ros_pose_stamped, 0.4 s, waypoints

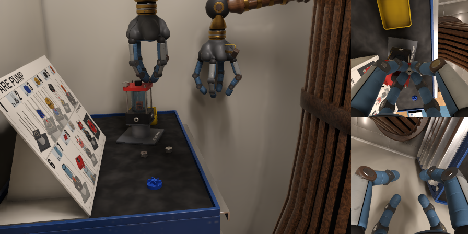R 203 -332 104, 0 0 -100, 89 -45 0, 66, tips 0 -43 179, 42 0 179, 0 42 179, -42 0 179. L 443 -199 190, -1 0 -100, -81 -59 1, 14, tips 0 17 178, 17 0 178, 0 -16 178, -16 0 178. Base. Camera 490 804 382, -11 -94 -31, -99 13 -2
right_pose: {position: {x: 0.2028, y: -0.3321, z: 0.1036}, orientation: {x: -0.852, y: -0.524, z: 0.001, w: 0.001}}
right_gripper: {position: 0.0656}
right_thumb: {thumb_x: 0.0000, thumb_y: -0.0428, thumb_z: 0.1790}
right_index: {index_x: 0.0425, index_y: 0.0000, index_z: 0.1788}
right_middle: {middle_x: 0.0000, middle_y: 0.0424, middle_z: 0.1788}
right_ring: {ring_x: -0.0424, ring_y: 0.0000, ring_z: 0.1788}
left_pose: {position: {x: 0.4433, y: -0.1990, z: 0.1898}, orientation: {x: 0.891, y: -0.453, z: -0.004, w: 0.002}}
left_gripper: {position: 0.0137}
left_thumb: {thumb_x: 0.0000, thumb_y: 0.0169, thumb_z: 0.1778}
left_index: {index_x: 0.0167, index_y: -0.0003, index_z: 0.1782}
left_middle: {middle_x: -0.0002, middle_y: -0.0165, middle_z: 0.1781}
left_ring: {ring_x: -0.0163, ring_y: 0.0005, ring_z: 0.1784}
base: {forward: 0.0000, left: 0.0000, turn_left: 0.000}

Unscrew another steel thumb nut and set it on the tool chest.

right_pose: {position: {x: 0.2028, y: -0.3321, z: 0.1035}, orientation: {x: -0.852, y: -0.524, z: 0.001, w: 0.001}}
right_gripper: {position: 0.0659}
right_index: {index_x: 0.0431, index_y: 0.0000, index_z: 0.1794}
right_middle: {middle_x: 0.0000, middle_y: 0.0431, middle_z: 0.1794}
right_ring: {ring_x: -0.0431, ring_y: 0.0000, ring_z: 0.1794}
left_pose: {position: {x: 0.4431, y: -0.1993, z: 0.1944}, orientation: {x: 0.947, y: -0.321, z: 0.000, w: -0.002}}
left_gripper: {position: 0.0166}
left_thumb: {thumb_x: 0.0000, thumb_y: 0.0179, thumb_z: 0.1778}
left_index: {index_x: 0.0186, index_y: 0.0000, index_z: 0.1786}
left_middle: {middle_x: -0.0002, middle_y: -0.0175, middle_z: 0.1781}
left_ring: {ring_x: -0.0190, ring_y: 0.0003, ring_z: 0.1787}
base: {forward: 0.0000, left: 0.0001, turn_left: 0.000}
